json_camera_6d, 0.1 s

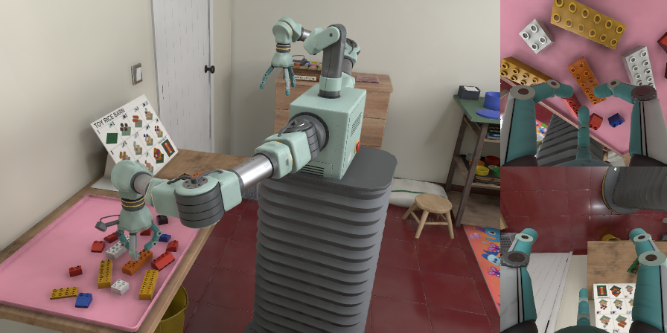R 131 -335 1774, -3 90 43, -70 29 -65, 142, tips 0 -82 147, 71 41 147, -71 41 147. L -312 240 1171, -3 91 42, -90 -21 39, 34, tips 0 25 133, 22 -12 133, -22 -13 133. Base. Camera 777, 3 -91 -42
{"right": {"position": [0.131, -0.335, 1.774], "rotation": [0.713, 0.316, -0.625, -0.700, 0.289, -0.653], "gripper": 0.142, "thumb": [0.000, -0.082, 0.147], "index": [0.071, 0.041, 0.147], "middle": [-0.071, 0.041, 0.147]}, "left": {"position": [-0.312, 0.240, 1.171], "rotation": [-0.441, 0.367, -0.819, -0.897, -0.209, 0.389], "gripper": 0.034, "thumb": [0.000, 0.025, 0.133], "index": [0.022, -0.012, 0.133], "middle": [-0.022, -0.013, 0.133]}, "base": [0.000, 0.000, 0.000]}

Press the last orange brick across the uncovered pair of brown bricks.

{"right": {"position": [0.131, -0.335, 1.774], "rotation": [0.713, 0.317, -0.625, -0.700, 0.290, -0.652], "gripper": 0.142, "thumb": [0.000, -0.082, 0.147], "index": [0.071, 0.041, 0.147], "middle": [-0.071, 0.041, 0.147]}, "left": {"position": [-0.312, 0.243, 1.171], "rotation": [-0.440, 0.366, -0.820, -0.898, -0.209, 0.388], "gripper": 0.034, "thumb": [0.000, 0.025, 0.133], "index": [0.021, -0.012, 0.133], "middle": [-0.021, -0.012, 0.133]}, "base": [0.000, 0.000, 0.000]}
